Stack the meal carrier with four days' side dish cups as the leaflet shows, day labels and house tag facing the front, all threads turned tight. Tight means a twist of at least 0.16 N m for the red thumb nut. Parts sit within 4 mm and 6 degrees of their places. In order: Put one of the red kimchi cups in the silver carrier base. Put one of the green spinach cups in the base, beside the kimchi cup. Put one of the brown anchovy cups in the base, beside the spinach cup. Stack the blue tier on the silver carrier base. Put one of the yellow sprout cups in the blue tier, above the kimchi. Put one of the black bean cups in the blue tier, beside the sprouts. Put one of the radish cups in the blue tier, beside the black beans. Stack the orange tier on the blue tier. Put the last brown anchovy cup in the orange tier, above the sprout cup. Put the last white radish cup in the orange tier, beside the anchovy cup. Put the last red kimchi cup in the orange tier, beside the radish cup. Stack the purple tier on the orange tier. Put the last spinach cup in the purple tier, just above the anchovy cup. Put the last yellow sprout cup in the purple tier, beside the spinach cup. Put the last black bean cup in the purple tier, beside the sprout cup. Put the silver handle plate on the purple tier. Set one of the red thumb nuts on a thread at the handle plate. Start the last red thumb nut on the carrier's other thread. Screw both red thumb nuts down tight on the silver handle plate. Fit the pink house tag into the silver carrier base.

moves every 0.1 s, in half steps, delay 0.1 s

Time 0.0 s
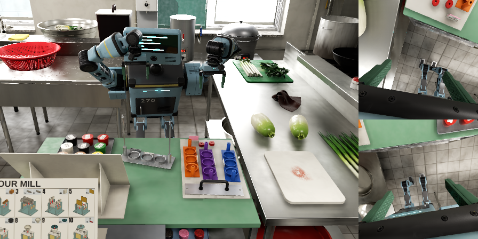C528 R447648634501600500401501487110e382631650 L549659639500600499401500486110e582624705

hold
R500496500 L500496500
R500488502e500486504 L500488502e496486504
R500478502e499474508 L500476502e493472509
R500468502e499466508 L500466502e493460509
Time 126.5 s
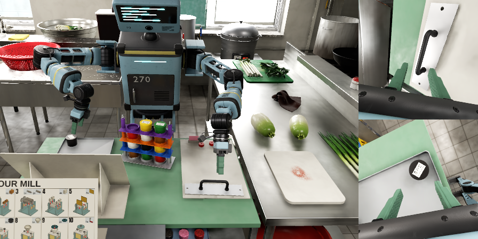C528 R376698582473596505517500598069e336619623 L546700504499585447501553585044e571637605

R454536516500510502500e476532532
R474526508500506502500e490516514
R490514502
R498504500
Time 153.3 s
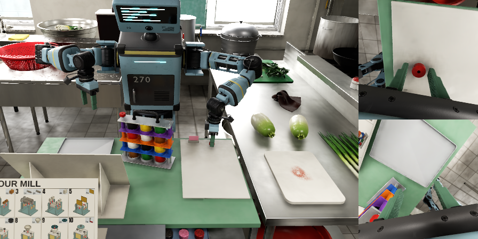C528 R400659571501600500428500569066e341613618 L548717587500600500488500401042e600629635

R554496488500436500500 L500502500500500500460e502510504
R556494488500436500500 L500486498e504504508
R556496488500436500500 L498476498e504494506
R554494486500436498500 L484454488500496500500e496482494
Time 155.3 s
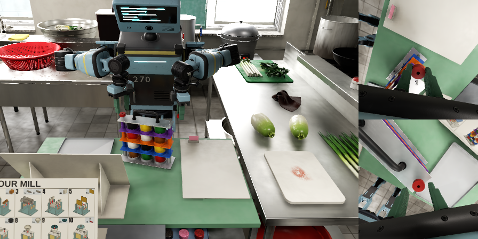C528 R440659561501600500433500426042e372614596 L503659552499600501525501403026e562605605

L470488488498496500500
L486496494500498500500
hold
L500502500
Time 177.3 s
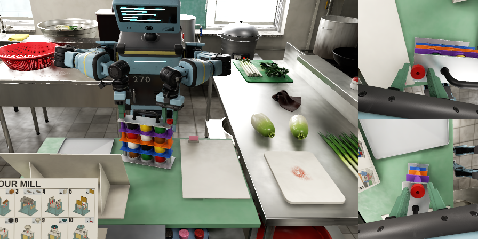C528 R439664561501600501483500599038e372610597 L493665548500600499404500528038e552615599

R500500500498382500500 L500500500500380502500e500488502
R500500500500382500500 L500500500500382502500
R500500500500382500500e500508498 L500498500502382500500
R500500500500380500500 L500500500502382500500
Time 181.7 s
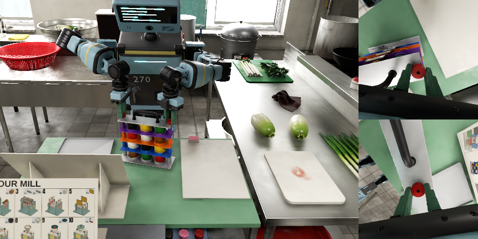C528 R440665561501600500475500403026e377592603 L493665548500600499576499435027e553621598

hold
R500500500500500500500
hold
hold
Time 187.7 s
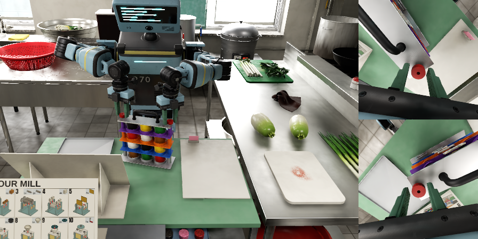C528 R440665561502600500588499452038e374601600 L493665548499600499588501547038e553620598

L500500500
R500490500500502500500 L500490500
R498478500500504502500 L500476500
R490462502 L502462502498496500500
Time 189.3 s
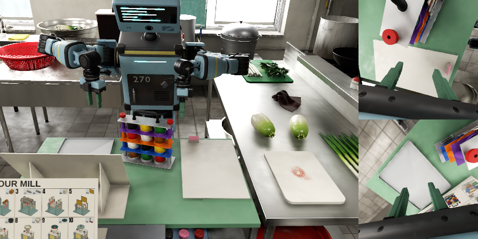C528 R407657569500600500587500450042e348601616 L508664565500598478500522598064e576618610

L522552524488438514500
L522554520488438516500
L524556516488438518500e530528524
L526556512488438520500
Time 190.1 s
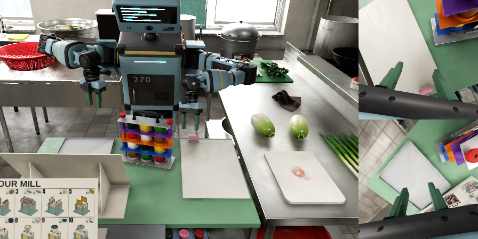C528 R408657569500600500587500450042e348601616 L518688572501592460417523551064e590632621

L526540532488442526500
L524536532488448524500e526526538
L520536528490454524500e522522536
L514530520492466518500
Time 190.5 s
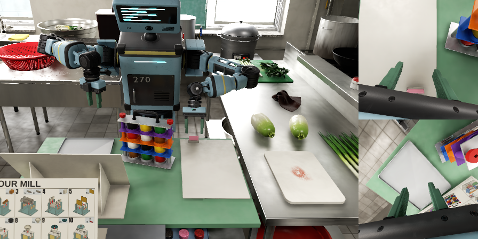C528 R408657569500600500587500450042e348601616 L524696578501588453401507512064e596640629

L510524512496478510500
L506516504498490504500
hold
L500500500500500500500
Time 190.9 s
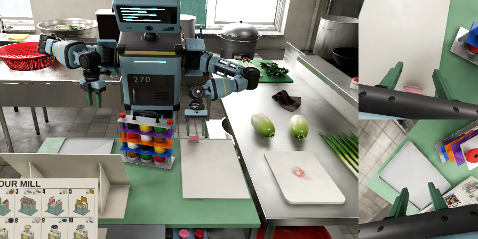C528 R407657569500600500587500450042e348601616 L526701580501587450400500498064e598643633

hold
L500500500
B493500500
B478499501
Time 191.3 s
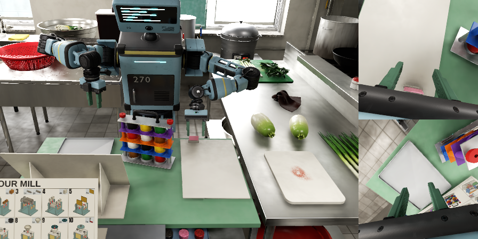C528 R407657569500600500587500450042e348601616 L526701580501587450400500498064e598643633

B464497502
B458497502
B463498501
B478499501
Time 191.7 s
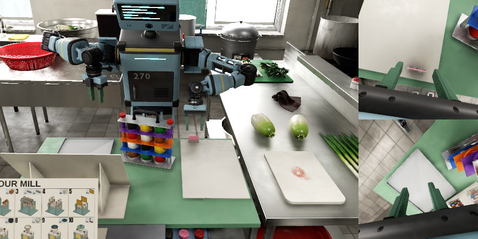C528 R406657585500600500587500451042e347601628 L525700596501586450400500497064e597643646

hold
hold
R500504492
hold
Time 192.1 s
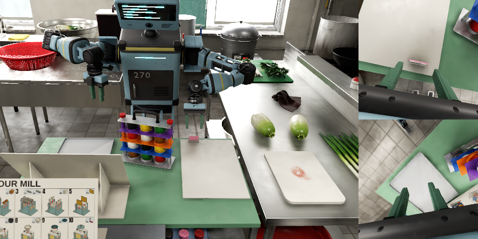C528 R407658586500600500587500451042e346601634 L525701598501587450400500497064e596643652

hold
hold
hold
hold
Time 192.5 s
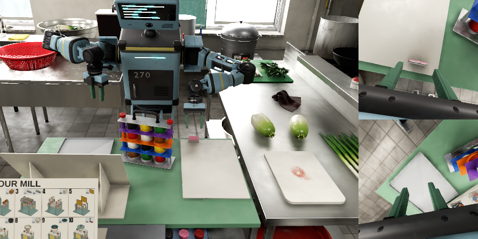C528 R406657587500600500587500451042e346601634 L525701598501587450400500497064e596643652

hold
hold
L500508498
L500516494
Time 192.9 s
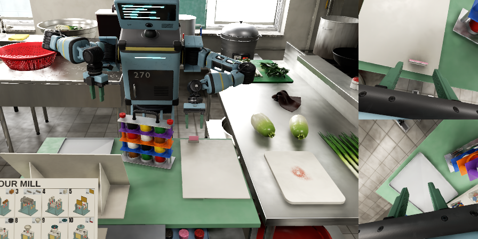C528 R406657587500600500587500451042e346601634 L525701598501587450400500497064e596643652

L500528490
L500538488498500500500
L500540486
L500534484
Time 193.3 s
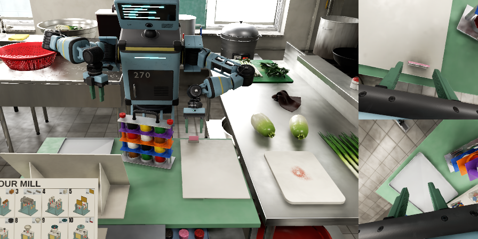C528 R406657587500600500587500451042e346601634 L525708596501586449400500497064e595646651

L500526486
L500518490
L500510496
hold
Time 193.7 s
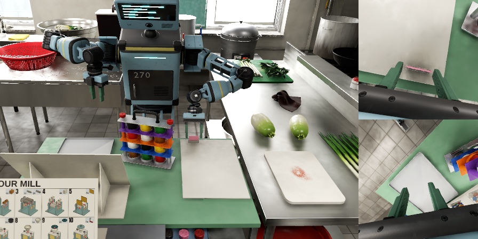C528 R406657587500600500587500451042e346601634 L525713593501586449400500497064e594649650

hold
L500498500500502500460
L500498500500502498460
L500500500500500500460
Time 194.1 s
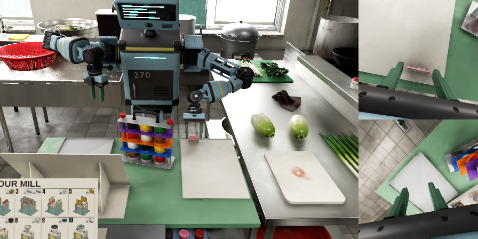C528 R406657587500600500587500451042e346601634 L525713593501586449400500498054e594649650

L500500500500500500460
L500498500500500500490
L500490500500500500490
L498480498500500500490
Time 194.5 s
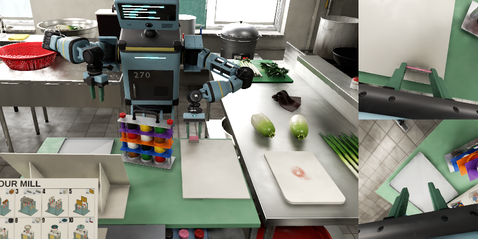C528 R406657587500600500587500451042e346601634 L525712593501586449400500498048e594649650

L494470498
L486468496e494482486
L462472490500504500500e478488466
L438478484500506500500e460496446
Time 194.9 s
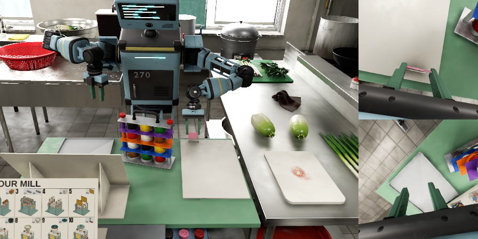C528 R407657587500600500587500451042e346601634 L522706593501586449400500498048e594646649

L418488478500508500500
L404494474500510500500
L400498476500510500500
L400498476500512500500e420508438
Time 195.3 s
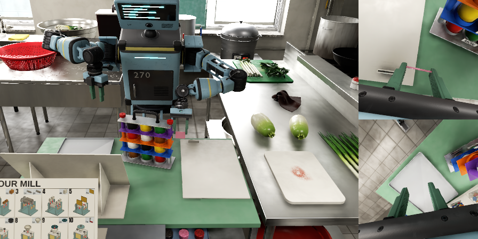C528 R406657587500600500587500451042e346601634 L504704588498586450400500505048e582647636

L402498476500512500500e418504444
L400500476500510500500e416506450
L400502476500510502500e416508456
L402500474498510502500e416506464
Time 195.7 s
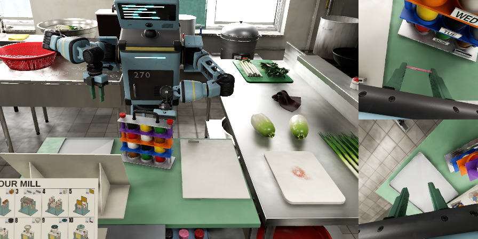C528 R406657587500600500587500451042e346601634 L482704583494587450401501512048e564649623

L402502474498510500500e414506470
L404504474500510500500e414506476
L412510472500510500500e420508482
L426512470498508502500e432506488
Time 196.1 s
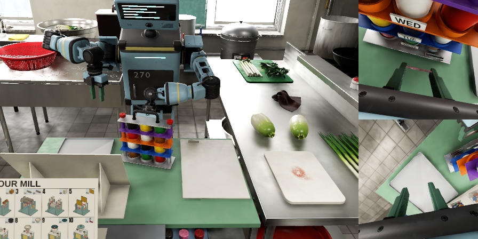C528 R406657587500600500587500451042e346601634 L461704578491587451402500520048e545650616

L448510474498506502500
L472508482
L490504492
hold
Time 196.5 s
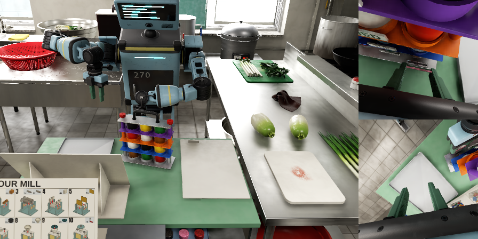C528 R406657587500600500587500451042e346601634 L451707573488586451403500523048e534652614

hold
L500498490
L500498482
L498502482
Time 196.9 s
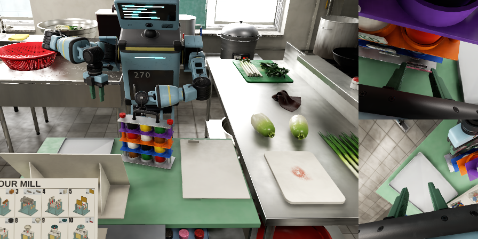C528 R406657587500600500587500451042e346601634 L451706572488586451403500523048e533652614

L498508488498500498500
hold
hold
L500500500
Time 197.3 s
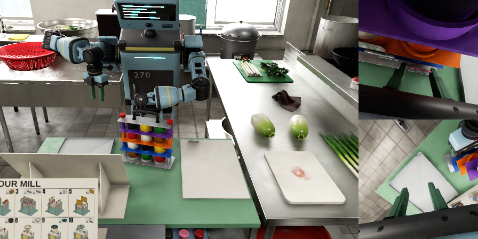C528 R406657587500600500587500451042e346601634 L450707570489586450403501523048e532652614

hold
L500502500
L500506500
L502510502500498502500
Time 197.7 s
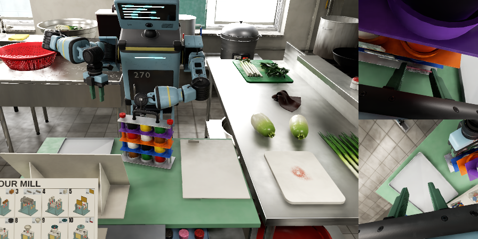C528 R406657587500600500587500451042e346601634 L450708569489586450403501523048e532652614

L502512502
L500512500
L500512500
L500510500
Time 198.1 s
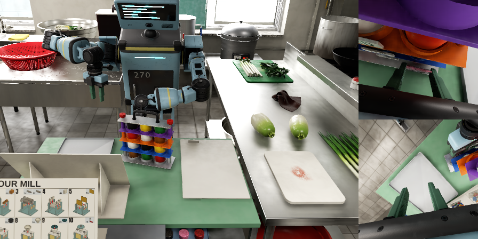C528 R406657587500600500587500451042e346601634 L451710570489586450403500522048e532654615

L500510500
hold
hold
hold
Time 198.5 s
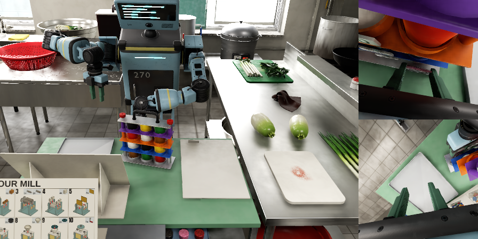C528 R406657587500600500587500451042e346601634 L451712570489586450402500522048e532655615

L500500500500500500513
hold
hold
hold
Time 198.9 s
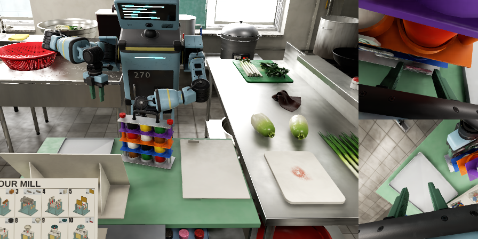C528 R406657587500600500587500451042e346601634 L451712570489586450403500522061e532655615

L500498504
L504494514
L508488524
L518480532502500500500
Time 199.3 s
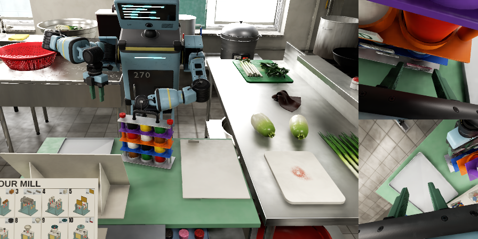C528 R406657587500600500587500451042e346601634 L451711572489586450403500522061e533655615

L534476532506500498500e538480500
L560476516510500498500e556476502
L582478498512500498500e572476508
L596482488516500496500e578478514
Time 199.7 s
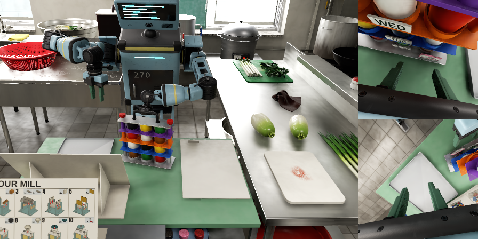C528 R406657587500600500587500451042e346601634 L461706576490588454403500522061e541651615

L600480482516500496500e576476520
L602482478516500496500e572478522
L602482478516500496500e566476524
L600484478518498496500e560480524
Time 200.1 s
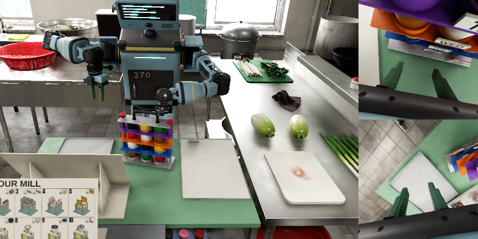C528 R406657587500600500587500451042e346601634 L480702573492593463403500523061e558646619

L600480476516498498500e554480526
L602484478516500496500e548482526
L600482478516500496500e540482522
L590484480516500496500e530486518
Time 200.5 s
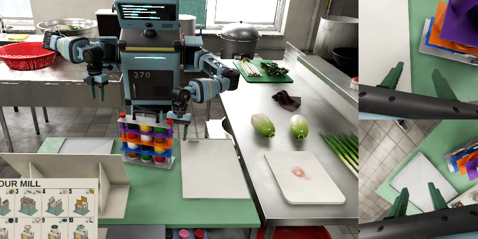C528 R406657587500600500587500451042e346601634 L505698567495597476403500523061e570642625

L578486482512500498500e522488514
L554488486508500498500
L532498494506500498500
L514498496
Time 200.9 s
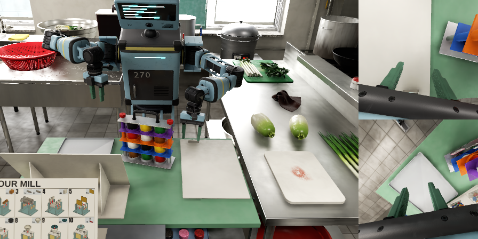C528 R407657587500600500587500451042e346601634 L519695564496599485403500523061e575639628

hold
hold
hold
hold
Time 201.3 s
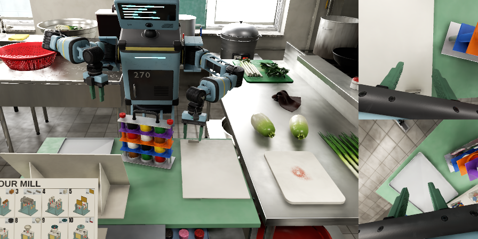C528 R406657587500600500587500451042e346601634 L520695564496599485403500523061e576639629

hold
hold
hold
hold
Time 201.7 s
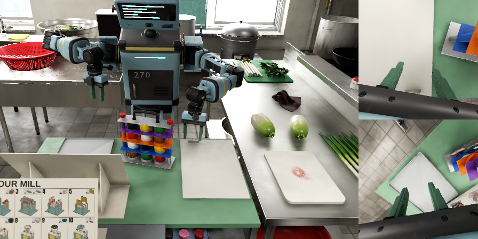C528 R406657587500600500587500451042e346601634 L520695564496599485403500523061e575639628

hold
hold
hold
hold
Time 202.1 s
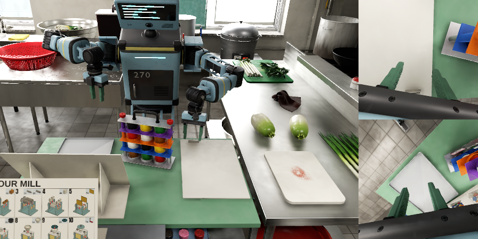C528 R406657587500600500587500451042e346601634 L520695564496599485403500523061e575639628

hold
hold
hold
hold
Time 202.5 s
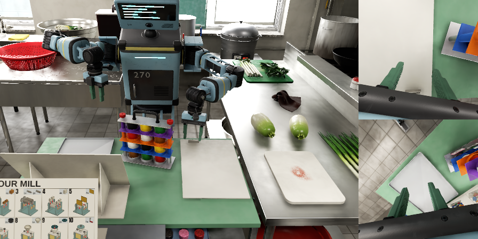C528 R406657587500600500587500451042e346601634 L520695564496599485403500523061e575639628

done
